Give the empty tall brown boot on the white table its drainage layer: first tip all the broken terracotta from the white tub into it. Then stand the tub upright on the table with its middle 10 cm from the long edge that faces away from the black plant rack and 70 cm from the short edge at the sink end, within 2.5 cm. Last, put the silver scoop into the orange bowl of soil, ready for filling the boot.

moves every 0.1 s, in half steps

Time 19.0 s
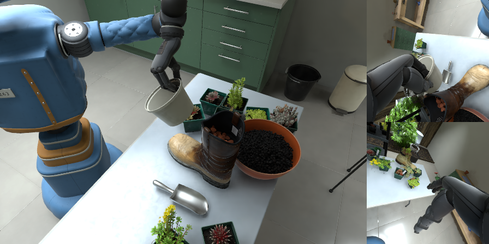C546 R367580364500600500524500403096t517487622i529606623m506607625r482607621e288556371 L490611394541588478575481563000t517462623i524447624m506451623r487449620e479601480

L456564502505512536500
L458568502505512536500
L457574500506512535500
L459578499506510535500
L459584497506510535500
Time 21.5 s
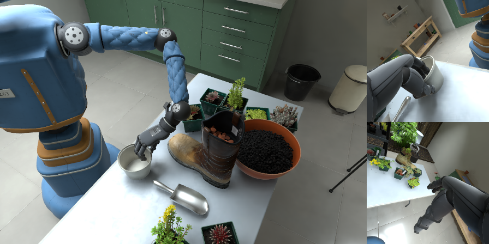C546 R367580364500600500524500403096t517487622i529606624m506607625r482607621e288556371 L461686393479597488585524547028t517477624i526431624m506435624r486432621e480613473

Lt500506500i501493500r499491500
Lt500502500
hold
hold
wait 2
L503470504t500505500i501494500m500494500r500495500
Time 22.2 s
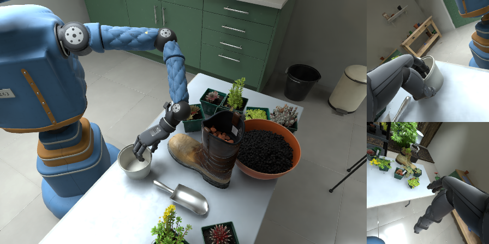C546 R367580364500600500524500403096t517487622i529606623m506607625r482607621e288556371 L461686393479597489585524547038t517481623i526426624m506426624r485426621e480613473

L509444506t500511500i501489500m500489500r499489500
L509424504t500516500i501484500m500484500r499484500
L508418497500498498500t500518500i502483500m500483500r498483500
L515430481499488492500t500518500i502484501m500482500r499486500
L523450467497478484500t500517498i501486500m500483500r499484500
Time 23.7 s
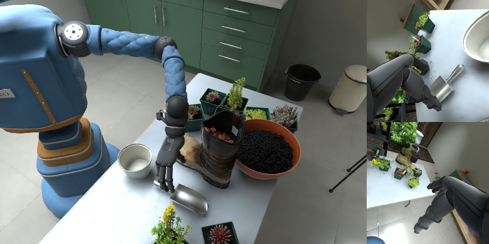C546 R367580364500600500524500403096t517487622i529606624m506607625r482607621e288556371 L490672357529594481550501586096t517512622i529398625m506393625r482393621e480616462

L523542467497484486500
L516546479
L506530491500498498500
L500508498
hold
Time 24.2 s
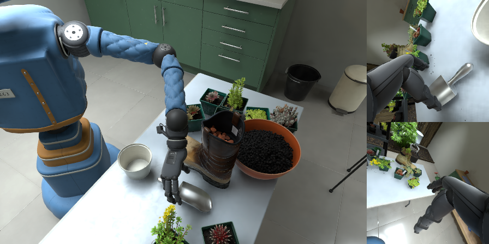C546 R367580364500600500524500403096t517487622i529606624m506607625r482607621e288556371 L493679353534592482545500589096t517512622i529398625m506393625r482393621e479620456

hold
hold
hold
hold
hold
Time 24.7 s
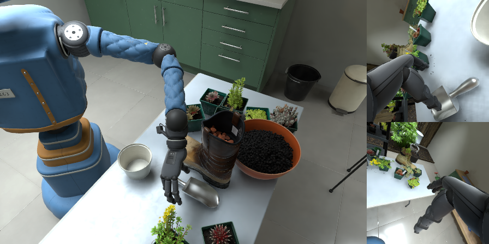C546 R367580364500600500524500403096t517487622i529606623m506607625r482607621e288556371 L493679353534592482546500589096t517512622i529398625m506393625r482393621e479620456

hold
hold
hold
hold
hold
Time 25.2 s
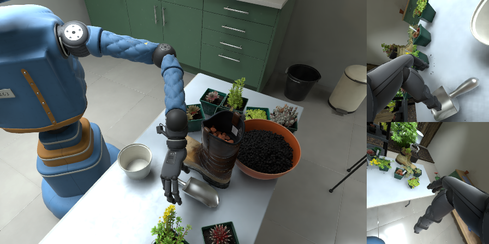C546 R367580364500600500524500403096t517487622i529606623m506607625r482607621e288556371 L493679353534592482546500589096t517512622i529398625m506393625r482393621e479620457

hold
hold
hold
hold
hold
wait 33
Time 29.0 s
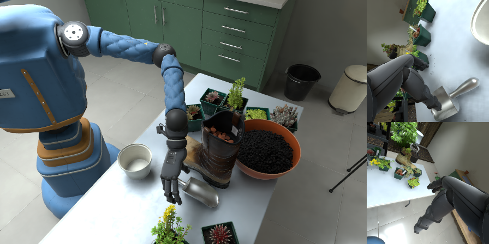C546 R367580364500600500524500403096t517487622i529606624m506607625r482607621e288556371 L493679353534592482546500589096t517512622i529396624m506393625r482393621e479620457

hold
hold
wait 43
L501496516500500498500t500494502i500503501m500504500r500504500
L506498531497502494500i500505501m500505500r500505500
L510508541494504489500m500505500
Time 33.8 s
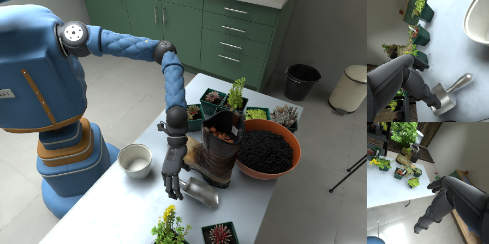C546 R367580364500600500524500403096t517487622i529606623m506607625r482607621e288556371 L494680357537591481546500589092t517508623i528401626m506397625r482397621e479619460

L511516541491506485500t500497501i500499500m500499500r500503500
L514528530492506487500t500493501i500498499m500500501
L515536518494504489500t501500500i500496498m500502500
L518540507t500497501m500502500
L516540499t500491502i500501501m500504500
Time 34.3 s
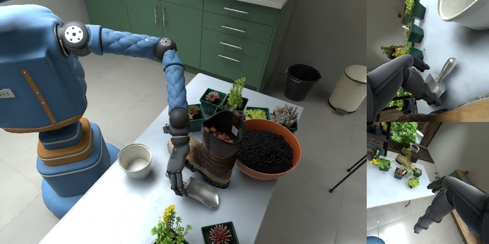C546 R367580364500600500524500403096t517487622i529606623m506607625r482607621e288556371 L500689362544586475550500587086t517504624i528404626m506399625r483399621e480618465

L515536495t500481502i500506501m500505500
L511530494t500484501i500505501
L509522496500500498500t500492500r500504500
L508516497t500519497i501492498m500497500r500501500
L504508497t500523497i501490497
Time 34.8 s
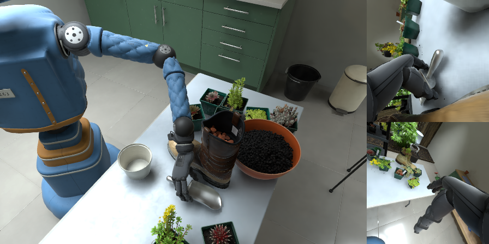C546 R367580364500600500524500403096t517487622i529606623m506607625r482607621e288556371 L503697361545586475550500587078t517497626i528404626m506402625r483401621e479623461

Lt500517497i501493497r500498500
Lt500505499i500498499
Lt500497500i500502500m500502500r500502500
Lt500494500i499506500m500504499r500504500
Lm500504500r500504500
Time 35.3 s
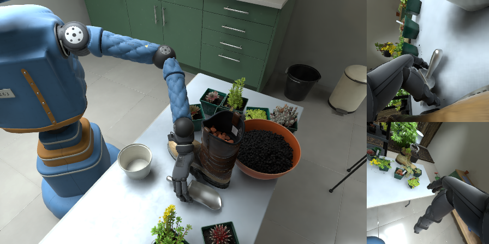C546 R367580364500600500524500403096t517487622i529606623m506607625r482607621e288556371 L503697360545586474550500587083t517503624i528404625m506403624r483403621e479624461

Lt500496500i500505500m500505500r500504500
Lt500495500i499505500m500505500r500504500
Lt500494500i499506500m500505500r500504500
Lm500505500r500505500
Lt500495500i499505500m500505500r500505500
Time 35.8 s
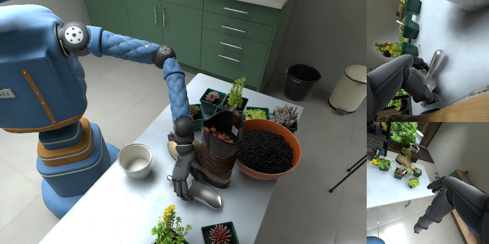C546 R367580364500600500524500403096t517487622i529606623m506607625r482607621e288556371 L503697360545586474550500587069t517496624i527412625m506410625r483408621e479624461

Lt500495500i499506500m500505500r500505500
Lt500495500m500505500r500505500
Lt500495500i499505500m500505500r500505500
Lt500501500i500505500m500505500r500499500
Li500505500m500499500r500499500
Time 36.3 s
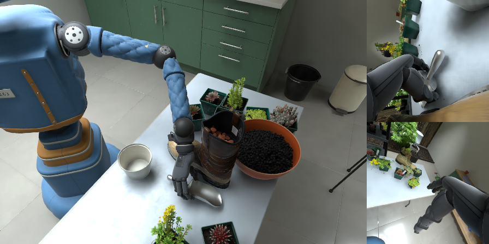C546 R367580364500600500524500403096t517487622i529606623m506607625r482607621e288556371 L503697360545586475550500587060t517494624i527419625m506415625r484412621e479624461

Li500505500m500499500
Lt500495500i500501500m500501500
Lt500485500i500505500m500505500r500502500
Lt501476498i499510499m500508499r500503500
Lt501475497i499513498
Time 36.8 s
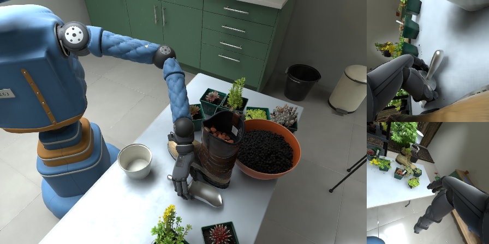C546 R367580364500600500524500403096t517487622i529606624m506607625r482607621e288556371 L503697361545586475550500587048t517485624i526425625m506417625r484413621e479624461

Lt501476497i499514498m500510499r500504500
Lt501484497i499512498m500514498r500507500
Lt500489498i499509499m500513498r501508499
Lt500489498i499508499m500512498r501508499
Lt500492498i500506499m500506500r500503500
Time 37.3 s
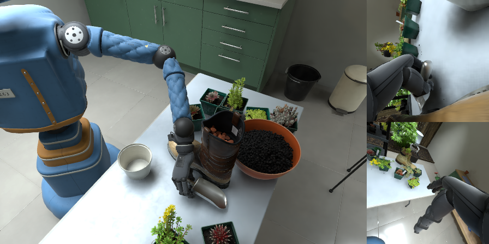C546 R367580364500600500524500403096t517487622i529606623m506607625r482607621e288556371 L503697360545586475550500587009t518463620i525441622m506433623r485421620e479624461

L496494501t499501501i500502501r500501500
L489482494t499504502i500500501r500501500
L479470486t499504502i500500501m500503500
L469460477t500499500i500502500m500503500
L461456475t500497499i500503500m500503500
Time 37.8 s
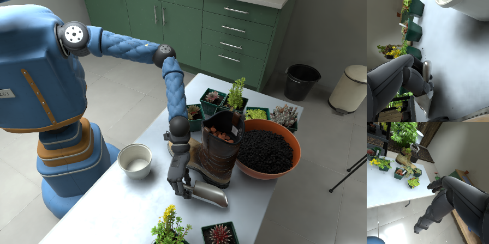C546 R367580364500600500524500403096t517487622i529606623m506607625r482607621e288556371 L498691357545586475550500587009t518465622i524443623m506437623r485422620e479623460

L461454477t500493498i500504499m500504500r500501500
L468456483t500492497i500505498r500502500
L480470491t501490497i500506498m500503499
Lt501490496m500504498r500502500
Lt501489496i500504499m500505498r500503500
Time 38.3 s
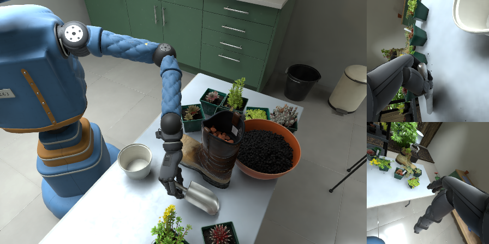C546 R367580364500600500524500403096t517487622i529606623m506607625r482607621e288556371 L493685353545586475549500587001t518461620i524448622m506438623r485424620e479621459

L498496500
L496498501t501489496i500506498m500506498
L486504501t501490496i499507497m500504499r500502500
L474512501500498502500r500502500e500502488
L465518498501492508500t502490496i499508497r500502500
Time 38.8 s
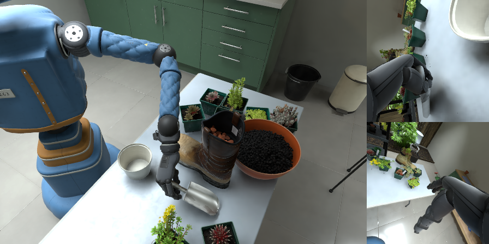C546 R367580364500600500524500403096t517487622i529606623m506607625r482607621e288556371 L490687353544586476548500588000t517457619i524447622m506444622r485427620e479622459

L461518497504486511500m500502500r500502500
L457522498507482515500i499509497r500502500
L457520496505480517500t502490496m500502500r500502500
L455520496506478519500t502489496r500502500
L453518496508476519500i499510497m500502500r500502500
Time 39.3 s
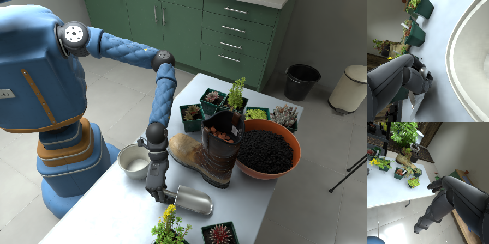C546 R367580364500600500524500403096t517487622i529606624m506607625r482607621e288556372 L478694352533594488531502595000t517457620i524448623m506446622r485430620e478626455

L455514498508476519500t502488496r500502500
L457512498506478519500i499511496m500502500r500502500
L461508497505482515500t503487495i499512495m500503499r500502500
L467502498504488509500t502490496i499509496m500502499
L480498500t501497499i500503499m500500499r500499500
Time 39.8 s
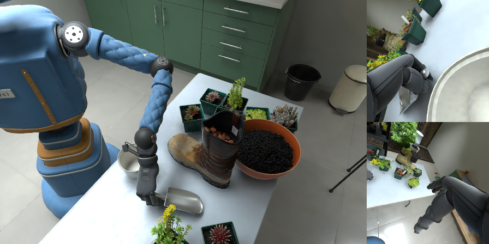C546 R367580364500600500524500403096t517487622i529606623m506607625r482607621e288556372 L468697351521598497515500599000t516457621i524448624m506448622r486433620e476630451

L492496501500498502500t500501500i500499500m500499500r500498500
Lt500501500i500498500m500498500r500497500
L498496502t500502500i500498500m500497501r500497500
Lt500502500i500498500m500496501r500497500
Lt500507501i501493500m500493501r499494500
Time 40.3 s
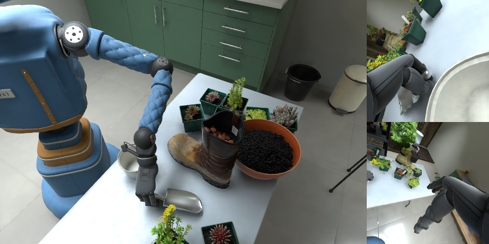C546 R367580364500600500524500403096t517487622i529606623m506607625r482607621e288556372 L468697351520598497514500599000t516460621i524445624m506444623r485429620e476630450

Lt500517502i502483500m500487501r499489500
Lt501527501i502479499m500485501r499485501
Lt501526501i502478500m500479501r498483501
Lt500522501i502482501m500481501r499484500
Lt500518501i502483501m500480500r499485500
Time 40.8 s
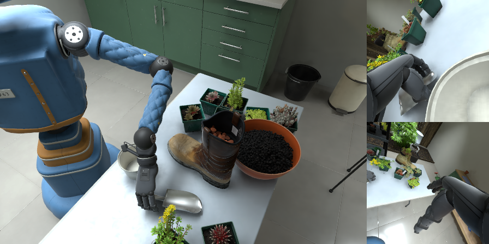C546 R367580364500600500524500403096t517487622i529606623m506607625r482607621e288556372 L468697351520598497514500599059t517492623i527416625m506417625r483406621e476630450

Lt500516501i502484501m500482500r499487500
Lt500517499i501486501m500481500
Lt500513498i501489499m500484500r499494500
Li501491498
hold
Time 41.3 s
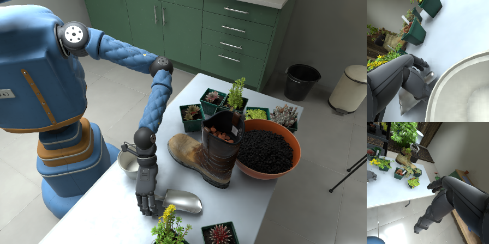C546 R367580364500600500524500403096t517487622i529606623m506607625r482607621e288556372 L468697351520598497514500599096t517512622i529396624m506394625r482394621e476630450

hold
hold
hold
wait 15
L516494499501500504500
L536492495501500508500
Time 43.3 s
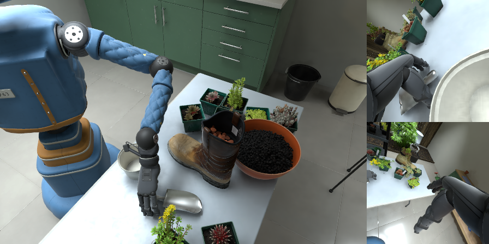C546 R367580364500600500524500403096t517487622i529606623m506607625r482607621e288556372 L470697351518598498514499599096t517513622i529394623m506393625r482393621e476630450

L550492493501500516500
L552494493502500522500
L552496493502500522500
L547498491501500518500
L539500493502500510500
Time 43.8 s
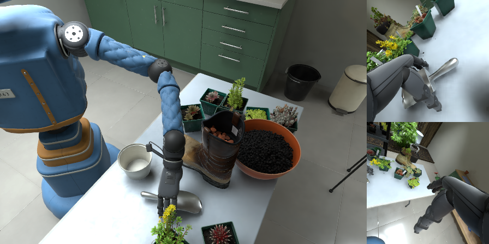C546 R367580364500600500524500403096t517487622i529606624m506607625r482607621e288556372 L484697349500600500514500599096t517513622i529394623m506393625r482393621e475630446

L530500497
L514500499
hold
hold
Lt500491502i499507502m500503500r500502500
L498496502t500489502i499509502m500505500r500505500
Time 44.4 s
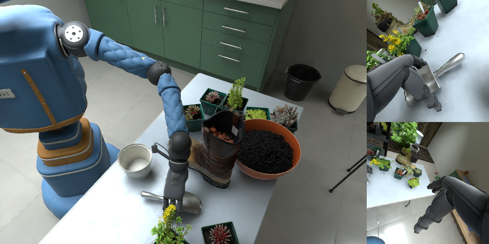C546 R367580364500600500524500403096t517487622i529606623m506607625r482607621e288556372 L487698348500600500514500599096t517512622i529395624m506393625r482394621e474631444

Li499508501
Lt500494500i500504500m500505500r500504499
Lt500496500i500503500m500505500r500504499
Lt500496500i500504500r500504500
Lt500495500m500505500r501506500
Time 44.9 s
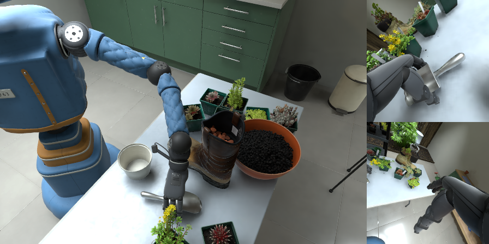C546 R367580364500600500524500403096t517487622i529606624m506607625r482607621e288556372 L487698348500600500514500599080t517500624i528405625m506401625r483401621e474631444

Lt500494500i500503500m500505500r501506500
Lt500495500i500504500m500505500
Lt500495500m500505500r500505500
Lt500495500i500503500m500505500r501506500
Li500504500m500505500
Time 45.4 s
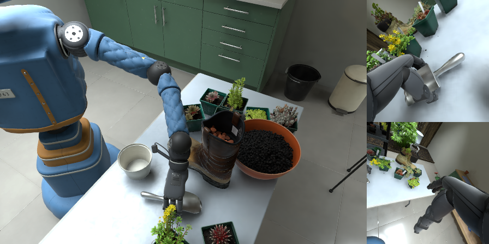C546 R367580364500600500524500403096t517487622i529606624m506607625r482607621e288556372 L487698348500600500514500599066t517492624i527411625m506409625r484410621e474631444

Lt500496500m500505500r500505500
Lt500501500i500499500m500505500r500505500
Lm500505500r500501500
Lm500505500
Lm500505500r500499500
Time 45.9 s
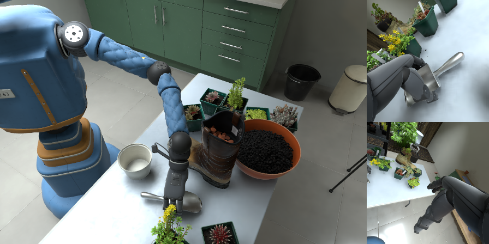C546 R367580364500600500524500403096t517487622i529606623m506607625r482607621e288556372 L487698348500600500514500599063t517493624i527411625m506416625r484413621e474631444

Lt500499500m500500499r500501500
Lt500490500i500504500m500502499
Lt501480499i499509500m500504499r500503500
Lt501475497i499513500m500507499r500504500
Lt501479497m500508499r500505500
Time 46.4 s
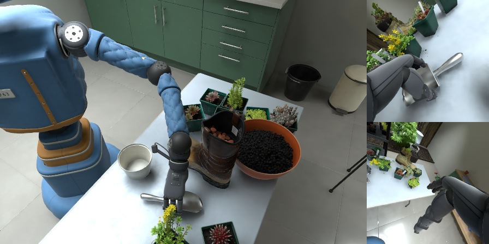C546 R367580364500600500524500403096t517487622i529606624m506607625r482607621e288556372 L487698348500600500514500599055t517487623i527414625m506417624r484415621e474631444

Lt501478496i499513499m500511498
Lm500510499r500505500
hold
L496492503t502478497r500504500
L491472506
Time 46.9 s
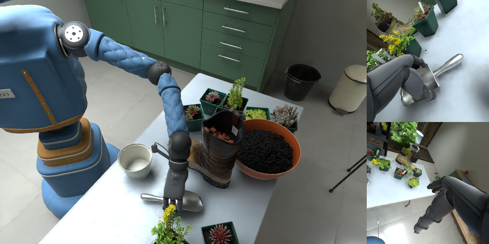C546 R367580364500600500524500403096t517487622i529606623m506607625r482607621e288556372 L487697349500600501514499599053t516487623i527416624m506419625r484417621e474631444

L486450511
L479430518
L470420524
L461412533
L455412545
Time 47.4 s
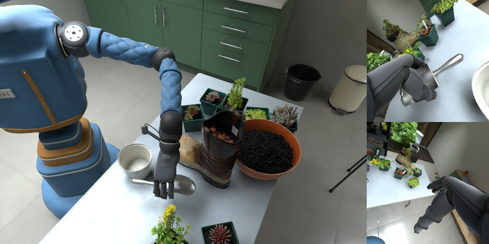C546 R367580364500600500524500403096t517487622i529606623m506607625r482607621e288556372 L479678355501600500514500599053t516487623i527416624m506419625r484417621e478623454

L456416559500498502500
L462422570498496502500
L472428582496492503500
L486436590496484501500
L505446595494478501500
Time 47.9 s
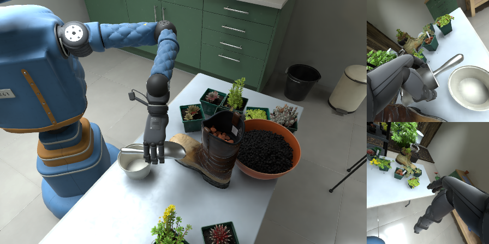C546 R367580364500600500524500403096t517487622i529606623m506607625r482607621e288556371 L473659376501600497505503600053t516487623i527416624m506419625r484417621e480607476

L524452597492474501500e472432603
L540458594492472501500t503478497r500504500
L553464590492472501500
L564470584494474501500
L573470576494476499500
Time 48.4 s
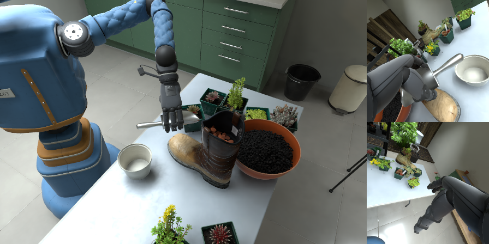C546 R367580364500600500524500403096t517487622i529606623m506607625r482607621e288556371 L487649400502599489480511597053t517487623i527416624m506420625r484418621e469590502

L580472569493478497500
L585476564495478497500
L588478557495478497500
L593480552493478497500
L596482546493478497500
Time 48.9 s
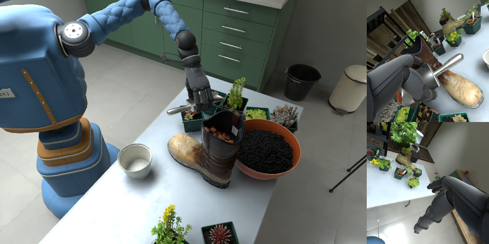C546 R367580364500600500524500403096t517487622i529606623m506607625r482607621e288556371 L512644415506599484460517590053t517487623i527416624m506420625r484418621e462587511

L599484539495478497500
L599484531495476497500
L600488524495476495500
L603492516495476493500
L605496505495474493500
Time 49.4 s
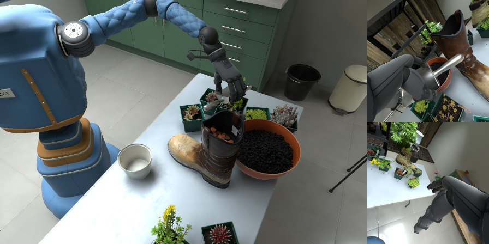C546 R367580364500600500524500403096t517487622i529606623m506607625r482607621e288556371 L541642422513597481442523578053t517487623i527416624m506420625r484418621e467592506

L602500491493472493500
L600510480493470493500
L591522463495472493500i500509500r500504499
L578536447497476492500
L556554437497484494500
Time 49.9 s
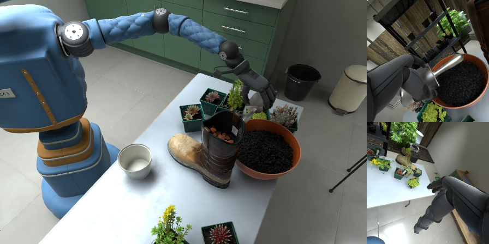C546 R367580364500600500524500403096t517487622i529606623m506607625r482607621e288556371 L566649412522596481426529561052t517487623i527416624m506420625r484419621e477600487

L534568433497492496500
L515578436499496496500
L502582443
L492572459
L489558474
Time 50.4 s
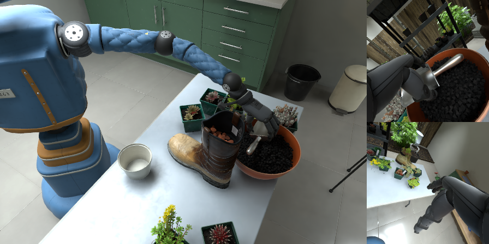C546 R367580364500600500524500403096t517487622i529606623m506607625r482607621e288556371 L569670398524595481425530558052t518487623i527416624m506420625r484419621e480613469

L489544486
L488534490
L493516497t501475496i499513500m500509498r500503500
L494504499
hold
